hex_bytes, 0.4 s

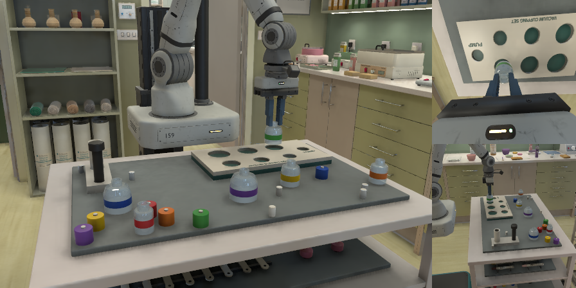R 161 243 1030, 0 100 0, -92 0 -39, 20. Base. Camera 351, 0 29 96, 100 -1 0

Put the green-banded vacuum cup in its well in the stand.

8037E882E800800800DB8800800800
